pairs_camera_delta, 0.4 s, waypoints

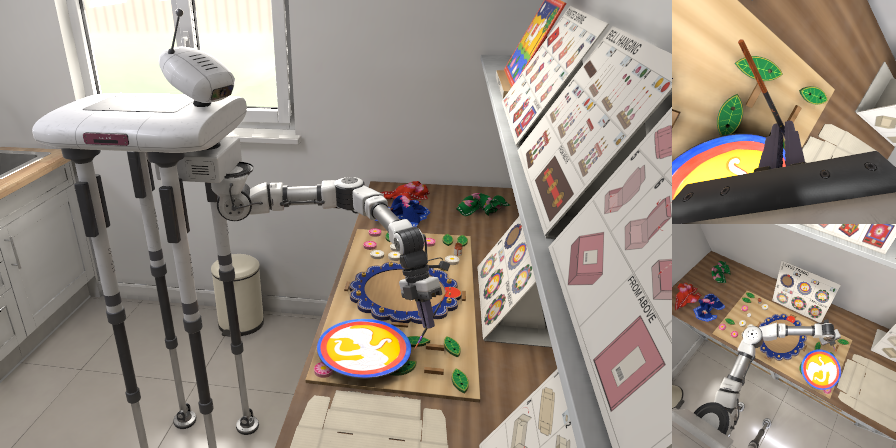R 243 261 1507, 24 97 7, 53 -6 -85, 5. Base. Camera 1005, -2 -90 -43

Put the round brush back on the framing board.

position x=+15 y=+30 z=-2 rotation rx=-9.5 ry=-25.4 rz=+10.6 grip=-5
